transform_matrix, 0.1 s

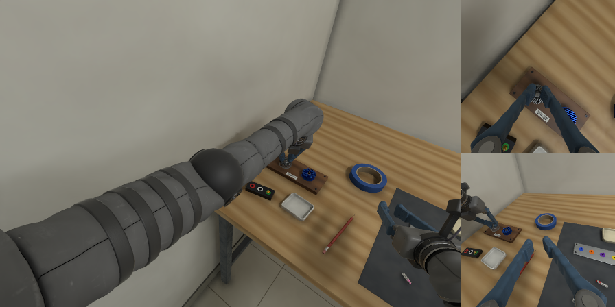R 563 -230 142, 87 13 -47, 14 -99 0, 22. L 768 43 50, 37 7 -92, 18 -98 -1, 12. Camera 119 35 639, 69 23 -68, 33 -94 1
right matrix: 0.468 0.140 0.873 0.563 0.062 -0.990 0.125 -0.230 0.882 -0.005 -0.472 0.142; gripper: 0.022
left matrix: 0.910 0.180 0.375 0.768 0.164 -0.984 0.074 0.043 0.382 -0.006 -0.924 0.050; gripper: 0.012

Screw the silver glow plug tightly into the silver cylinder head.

right matrix: 0.468 0.140 0.873 0.563 0.062 -0.990 0.126 -0.230 0.882 -0.005 -0.472 0.142
left matrix: 0.842 0.364 0.397 0.768 0.330 -0.931 0.153 0.044 0.426 0.002 -0.905 0.050; gripper: 0.000
